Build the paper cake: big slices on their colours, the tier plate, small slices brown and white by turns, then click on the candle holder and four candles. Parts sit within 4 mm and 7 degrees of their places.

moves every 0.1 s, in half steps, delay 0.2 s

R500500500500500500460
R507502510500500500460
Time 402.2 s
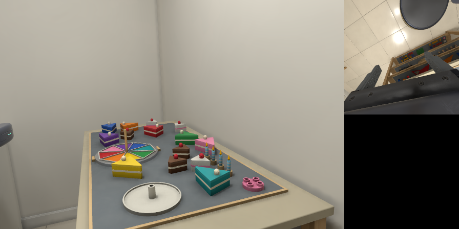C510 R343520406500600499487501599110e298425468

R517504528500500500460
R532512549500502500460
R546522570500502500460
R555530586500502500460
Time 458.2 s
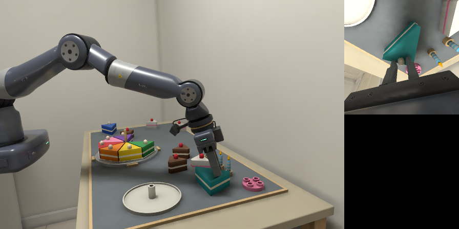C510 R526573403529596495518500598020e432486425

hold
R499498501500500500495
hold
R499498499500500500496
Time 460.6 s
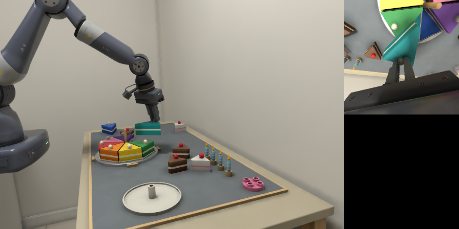C510 R477553488517596524418500558013e404442460

R490552512501494499500
R497544503
R499528499
R497512497
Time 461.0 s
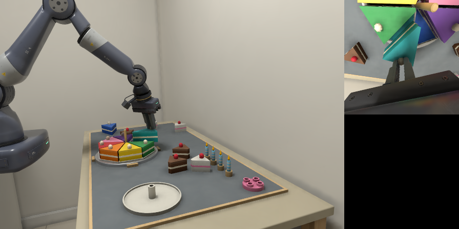C510 R474562493516596525415500552013e407445462

hold
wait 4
R500498497
hold
hold
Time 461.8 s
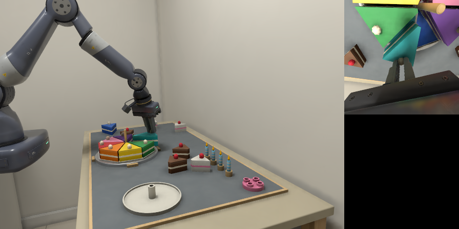C510 R474565493516595525415501553013e409447463

hold
R486504494
R475510491
R478512491
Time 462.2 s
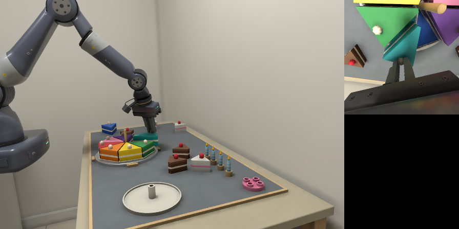C510 R474565493516595525415501553013e409447463

R489512494
R494510497
R496510498
R497510500
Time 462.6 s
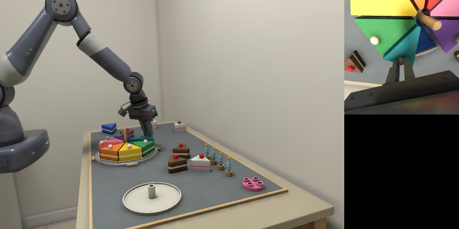C510 R471568491516595525415501553013e409447463

R499508499
hold
hold
R499500499500502500511
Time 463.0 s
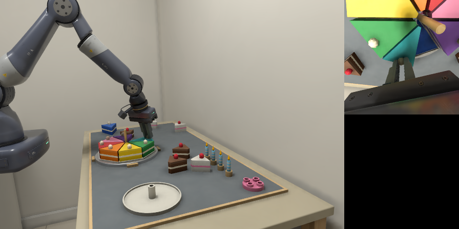C510 R470570491516595525415500553014e410448463

hold
R499498499
hold
R499494499
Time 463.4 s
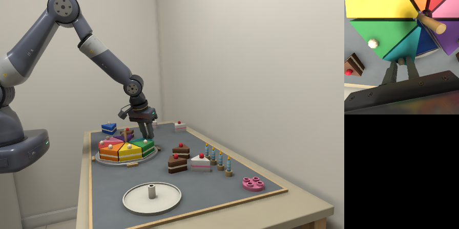C510 R470570491516595525415500553025e410448463

R499474499
R496454501
R481444521499498501500
R466446545497498503500
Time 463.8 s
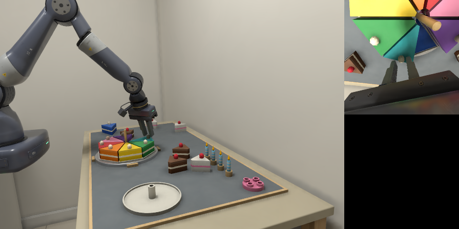C510 R471567491516595525416500553025e409447463

R446454574493498504500
R429466596491498505500
R420478607491498505500
R418490609491498505500
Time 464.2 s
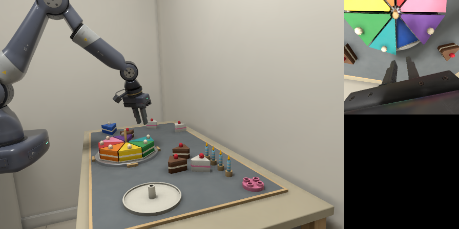C510 R462556504514597522415500552025e400440466

R420496610491498505500
R417500610491496505500
R420502607491496505500
R420502610493498507500
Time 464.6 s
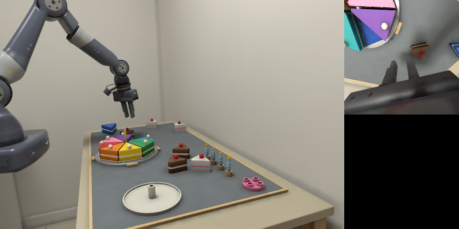C510 R442554531509599514414501550025e389440482

R420504607493498507500
R421506606493498504500
R421510606493498504500
R421516606493498507500
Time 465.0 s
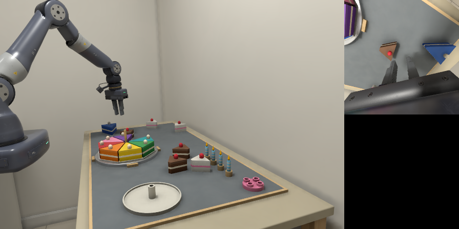C510 R425556556505600507413501549025e383445497

R427528598493496507500
R433540587493498504500
R452550563497498503500
R469558540499498501500
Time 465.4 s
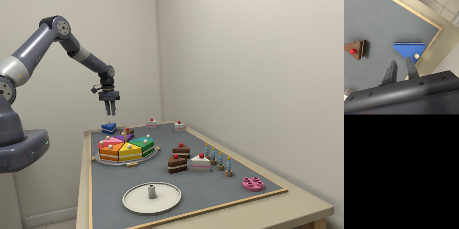C510 R410561576501600501412501547025e379454509

R488552517
R496540504
R500520497
hold
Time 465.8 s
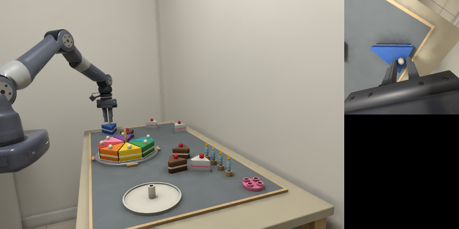C510 R405572584501600499412501547025e377466518

hold
hold
R501498499500500500495
hold
R499498499500500500495
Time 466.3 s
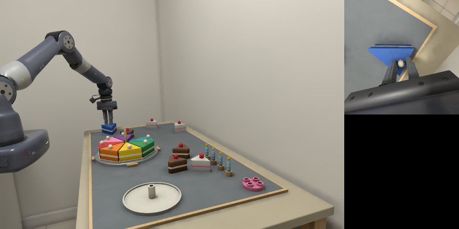C510 R405574584501600500412501547024e377467519

hold
R499498499501500501495
hold
R500496497
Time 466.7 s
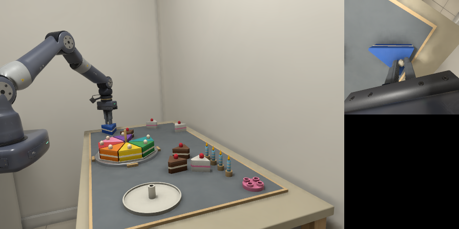C510 R405574584501600500412501547015e377467519

R500482497
R503466492500502500496
R518456472500510500505
R539454448500516500500
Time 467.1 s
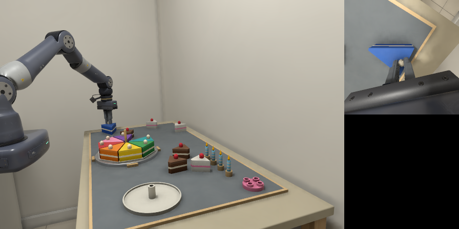C510 R405573584500600500412500547014e377466519

R558452421500524500500
R570452402499532499500
R575456395499534499500
R576460394500534500500
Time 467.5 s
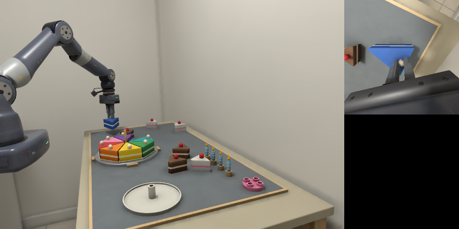C510 R413563573500600500418500557014e380457510

R579462391499534501500
R579464391497534500500
R580468390499536499500
R579472391499536499500
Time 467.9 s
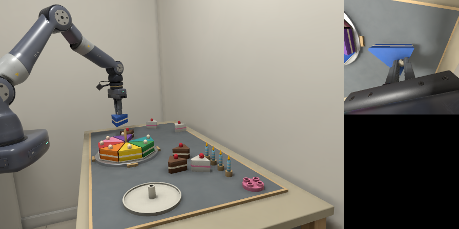C510 R429554550500600500435500576014e386446495

R580480390500536500500
R579490391500534500500
R566510406499530499500
R552532427499524499500
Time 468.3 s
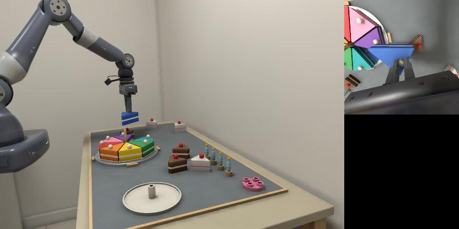C510 R447548526500600500458500591014e392442482

R533558453499514499500
R519572471500508500500
R508564488500504500500
R502542496
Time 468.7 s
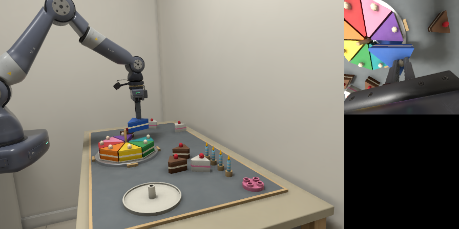C510 R459555510500600500475500597014e400445477

R497520500
hold
hold
hold
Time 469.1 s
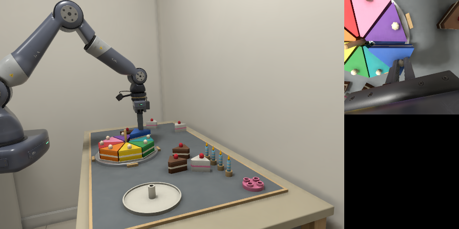C510 R460566508500600500477500597014e405450478

R493504487500502500500
R490510477
R491512478
R493510487
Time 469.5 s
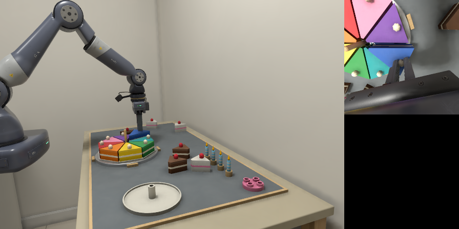C510 R459567507500600499478500597014e405450478

R497510494
R497510497
R499510499
R499506499
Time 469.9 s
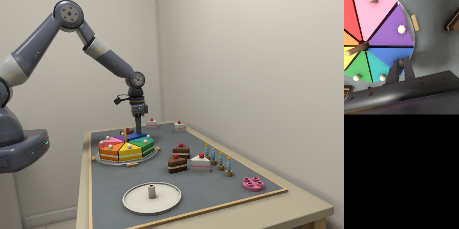C510 R458569505500600500478500597014e406450477

R499502499
hold
hold
R499500499500500500511
hold
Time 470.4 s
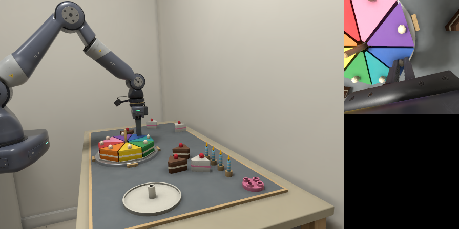C510 R458571505500600500478500597014e407451478

hold
hold
R499484499
R500462497
